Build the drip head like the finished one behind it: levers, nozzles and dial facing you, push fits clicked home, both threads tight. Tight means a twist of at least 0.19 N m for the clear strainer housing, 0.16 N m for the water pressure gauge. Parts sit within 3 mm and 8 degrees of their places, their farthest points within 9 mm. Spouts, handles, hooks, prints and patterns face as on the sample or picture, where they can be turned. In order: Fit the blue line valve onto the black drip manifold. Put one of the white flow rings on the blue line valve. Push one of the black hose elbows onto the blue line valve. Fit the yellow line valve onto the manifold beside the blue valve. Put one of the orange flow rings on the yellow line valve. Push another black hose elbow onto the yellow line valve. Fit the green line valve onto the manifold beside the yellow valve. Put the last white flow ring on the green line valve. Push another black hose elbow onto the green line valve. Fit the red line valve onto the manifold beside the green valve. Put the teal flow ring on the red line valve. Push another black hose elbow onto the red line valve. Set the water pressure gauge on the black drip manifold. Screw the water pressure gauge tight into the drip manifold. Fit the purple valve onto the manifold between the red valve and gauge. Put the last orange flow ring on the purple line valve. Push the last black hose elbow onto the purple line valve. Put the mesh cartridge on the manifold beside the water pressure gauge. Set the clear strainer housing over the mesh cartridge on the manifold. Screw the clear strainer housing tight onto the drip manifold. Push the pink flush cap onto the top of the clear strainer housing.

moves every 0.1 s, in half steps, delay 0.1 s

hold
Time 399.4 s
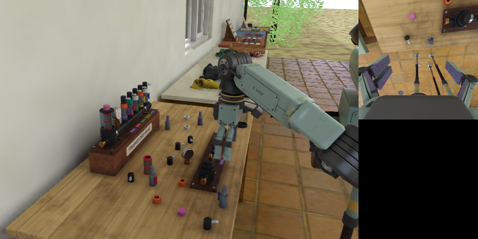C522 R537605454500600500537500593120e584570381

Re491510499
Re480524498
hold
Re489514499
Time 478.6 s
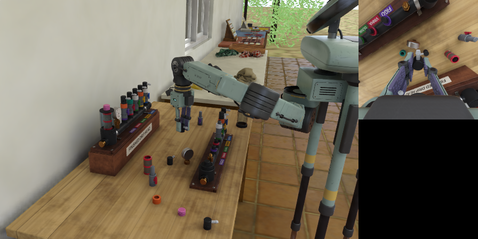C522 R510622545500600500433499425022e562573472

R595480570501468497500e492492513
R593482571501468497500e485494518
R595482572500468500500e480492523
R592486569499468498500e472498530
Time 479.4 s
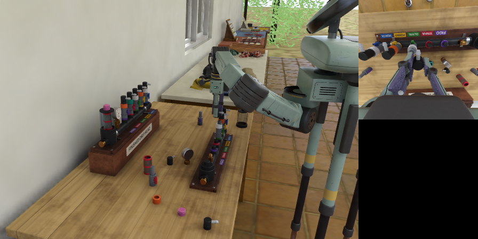C522 R546618571500600500470499405022e553571482

R514512512
hold
hold
hold
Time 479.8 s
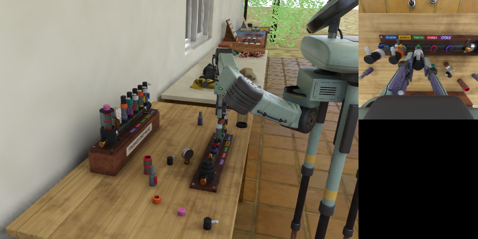C522 R548620573500600500472500404022e551572483

R498508501500498500500
R497516499
R497524499500498500500
R499526498
R500526500
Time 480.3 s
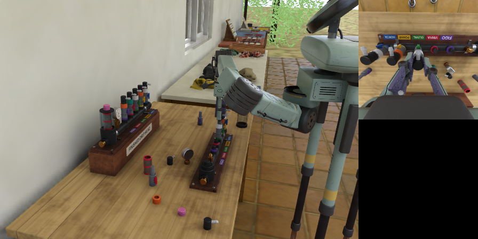C522 R548623573500600500473500404022e551573483

R500528500
R498538501
R498532501
R498532501
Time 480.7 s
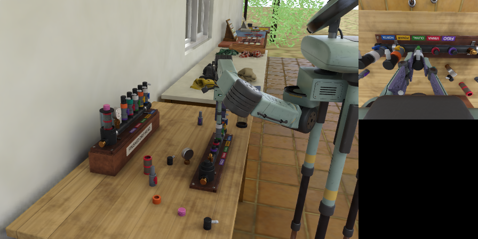C522 R548626572500600500473500404022e551575482

hold
R498516501
R498500501
R498498501
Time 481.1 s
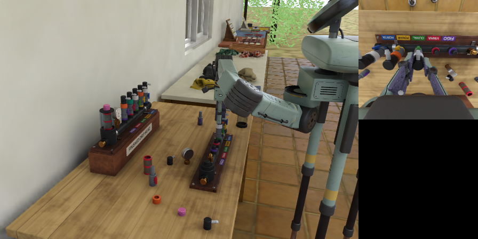C522 R548626572500600500473500404022e551575482

hold
hold
R500498500500500500510
R500498500500500500508
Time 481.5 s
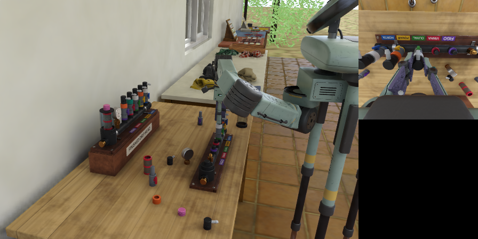C522 R548626573500600500473500404022e551575483

hold
hold
R500492500500500500504
R500480500
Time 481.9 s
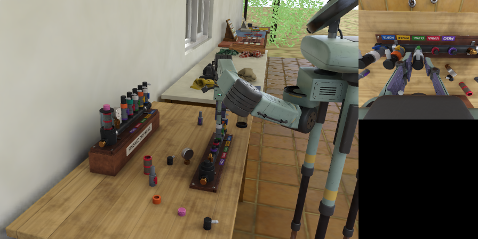C522 R548626573500600500473500404030e551574483

R497468499500496500500
R497460497500490500500
R487456487500480500500
R474456471500470500500
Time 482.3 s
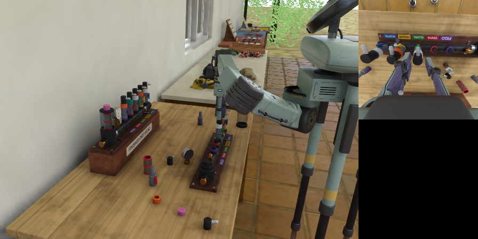C522 R547619572500600500478500402034e553570482

R461468458500464500500
R452482449500460500500
R446496444500460500500e529506467
R446504444500460500500
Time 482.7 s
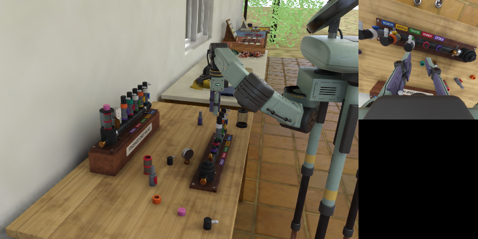C522 R538613563500600501505501400034e560569475

R446510444498460501500
R446512444498460501500
R448514443500460500500
R448516445500460500500
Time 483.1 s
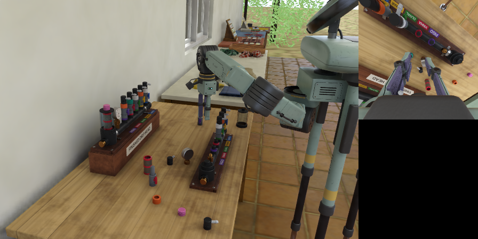C522 R528615553501600500530500405034e564570471

R448518443498458501500
R446518444498460501500
R448518445499460503500
R448518443501460502500
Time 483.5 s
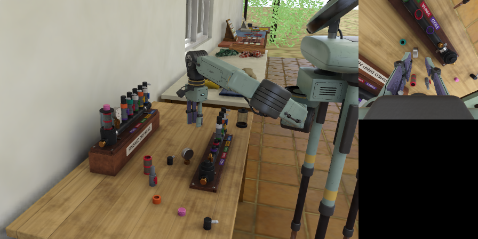C522 R516619540501600500559500419034e569571467

R448516445500462500500
R446518444500460500500e500510494
R446518444498460501500e499510496
R448518445499460503500
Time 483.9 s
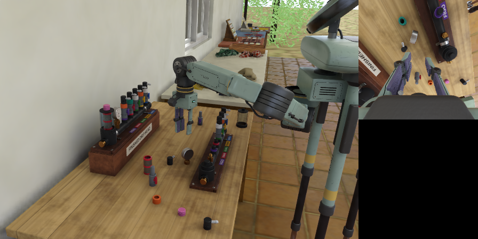C522 R505622528501600501579500439034e569572466

R448516445499460503500
R447516446498460501500
R446518444500458500500
R448520445500460500500
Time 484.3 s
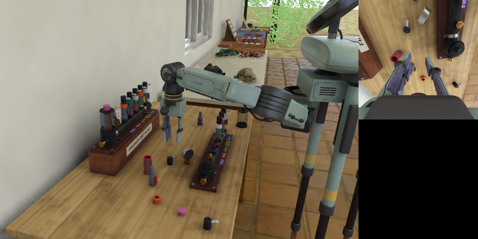C522 R495625518500600500592500461034e569573466

R448522445499460503500
R448522445499460503500
R453522452498464501500
R464522461498470501500
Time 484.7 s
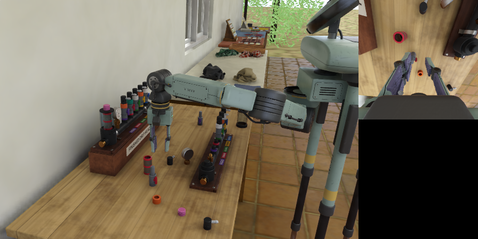C522 R483630505500600501600500493034e564576468

R475518475499480503500
R487512485501490502500
R497506497
hold
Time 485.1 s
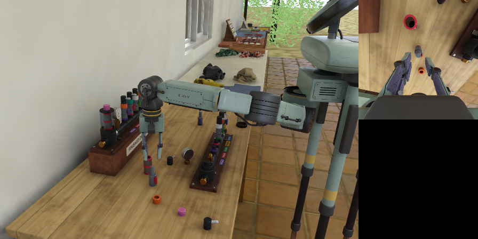C522 R479633501500600500600500506034e563577468

hold
R500500500
hold
R500504500
R500514500500498500500
